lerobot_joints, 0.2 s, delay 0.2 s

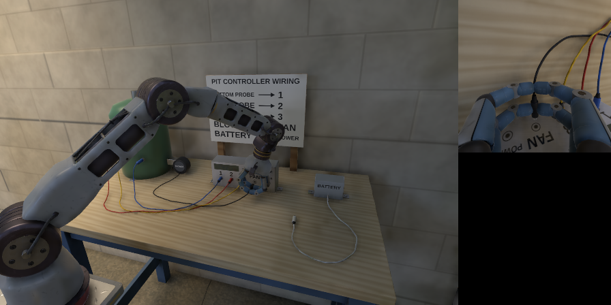R joints 37 50 70 13 72 -131, 850 -351 33, -2 29 -96, 3 96 29, 0, tips 18 -7 130, 18 6 130, -18 10 129, -18 -11 129. Torso joints 350. Base. Camera -7 -601 556, 87 33 -38, 33 -94 -6
{"j1.pos": 37.5, "j2.pos": 49.5, "j3.pos": 70.1, "j4.pos": 13.3, "j5.pos": 71.8, "j6.pos": -131.4, "grip.pos": 0, "thumb_x.pos": 18.0, "thumb_y.pos": -6.8, "thumb_z.pos": 130.4, "index_x.pos": 18.4, "index_y.pos": 6.1, "index_z.pos": 130.2, "middle_x.pos": -18.4, "middle_y.pos": 10.3, "middle_z.pos": 129.0, "ring_x.pos": -18.4, "ring_y.pos": -10.6, "ring_z.pos": 129.2, "t1.pos": 350.1, "forward.pos": 0.0, "left.pos": 0.0, "turn_left.pos": 0.0}

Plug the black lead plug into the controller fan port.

{"j1.pos": 37.1, "j2.pos": 50.4, "j3.pos": 68.4, "j4.pos": 13.2, "j5.pos": 72.6, "j6.pos": -131.3, "grip.pos": 0, "thumb_x.pos": 18.1, "thumb_y.pos": 9.4, "thumb_z.pos": 117.7, "index_x.pos": 18.4, "index_y.pos": -18.0, "index_z.pos": 110.8, "middle_x.pos": -18.4, "middle_y.pos": -12.5, "middle_z.pos": 112.9, "ring_x.pos": -18.4, "ring_y.pos": 12.6, "ring_z.pos": 113.0, "t1.pos": 350.1, "forward.pos": 0.0, "left.pos": 0.0, "turn_left.pos": 0.0}
